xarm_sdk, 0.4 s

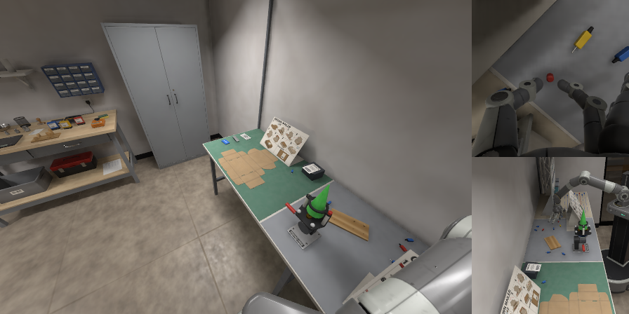R 384 -566 44, 4 0 -100, 99 9 4, 25, tips 0 -25 176, 30 125 157, 0 23 178, -30 125 157. Base. Camera 23 181 904, 75 22 -62, 28 -96 0
arm.set_servo_cartesian([383.8, -566.0, 44.2, 177.7, 0.0, 95.3])
arm.set_gripper_position(141)
arm.move_thumb(0.0, -25.3, 175.5)
arm.move_index(30.3, 124.7, 156.8)
arm.move_middle(0.0, 23.2, 178.2)
arm.move_ring(-30.3, 125.0, 156.6)
base.move(0.0, 0.0, 0.0)

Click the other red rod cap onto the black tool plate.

arm.set_servo_cartesian([384.2, -565.4, 23.8, 177.6, 0.1, 95.3])
arm.move_thumb(0.0, -25.4, 175.5)
arm.move_index(30.3, 124.6, 156.9)
arm.move_middle(0.0, 23.8, 177.4)
arm.move_ring(-30.3, 124.3, 156.4)
